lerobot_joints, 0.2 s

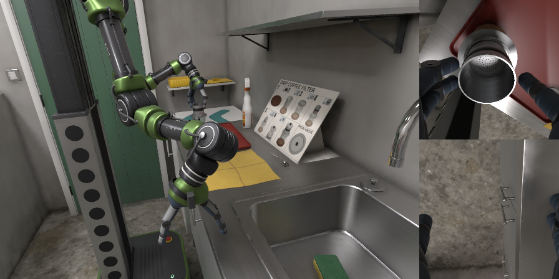R joints 61 11 80 -36 -110 -67, 234 -617 34, 0 0 -100, 100 0 0, 126, tips 0 -75 146, 12 74 147, -12 74 147. L joints 4 -10 124 34 -92 127, 418 183 155, 0 0 -100, 54 -84 0, 66, tips 0 42 145, 12 -41 147, -12 -41 147. Torso joints 816. Base. Camera 189 -1086 453, 20 91 -36, 97 -24 -6
{"right_j1.pos": 60.5, "right_j2.pos": 11.5, "right_j3.pos": 79.9, "right_j4.pos": -36.5, "right_j5.pos": -109.6, "right_j6.pos": -67.5, "right_grip.pos": 100, "right_thumb_x.pos": 0.0, "right_thumb_y.pos": -74.8, "right_thumb_z.pos": 145.6, "right_index_x.pos": 11.5, "right_index_y.pos": 73.6, "right_index_z.pos": 146.7, "right_middle_x.pos": -11.5, "right_middle_y.pos": 73.6, "right_middle_z.pos": 146.7, "left_j1.pos": 4.3, "left_j2.pos": -10.2, "left_j3.pos": 124.5, "left_j4.pos": 34.4, "left_j5.pos": -91.9, "left_j6.pos": 126.8, "left_grip.pos": 52, "left_thumb_x.pos": 0.0, "left_thumb_y.pos": 42.1, "left_thumb_z.pos": 145.2, "left_index_x.pos": 11.5, "left_index_y.pos": -40.8, "left_index_z.pos": 146.6, "left_middle_x.pos": -11.5, "left_middle_y.pos": -41.3, "left_middle_z.pos": 146.6, "t1.pos": 815.9, "forward.pos": 0.0, "left.pos": 0.0, "turn_left.pos": 0.0}

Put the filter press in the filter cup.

{"right_j1.pos": 60.5, "right_j2.pos": 11.5, "right_j3.pos": 79.8, "right_j4.pos": -36.5, "right_j5.pos": -109.6, "right_j6.pos": -67.4, "right_grip.pos": 100, "right_thumb_x.pos": 0.0, "right_thumb_y.pos": -74.8, "right_thumb_z.pos": 145.6, "right_index_x.pos": 11.5, "right_index_y.pos": 73.6, "right_index_z.pos": 146.8, "right_middle_x.pos": -11.5, "right_middle_y.pos": 73.6, "right_middle_z.pos": 146.8, "left_j1.pos": 0.9, "left_j2.pos": -6.5, "left_j3.pos": 127.6, "left_j4.pos": 33.2, "left_j5.pos": -95.9, "left_j6.pos": 133.1, "left_grip.pos": 53, "left_thumb_x.pos": 0.0, "left_thumb_y.pos": 42.7, "left_thumb_z.pos": 145.2, "left_index_x.pos": 11.5, "left_index_y.pos": -41.1, "left_index_z.pos": 146.6, "left_middle_x.pos": -11.5, "left_middle_y.pos": -41.7, "left_middle_z.pos": 146.7, "t1.pos": 815.9, "forward.pos": 0.0, "left.pos": 0.0, "turn_left.pos": 0.0}
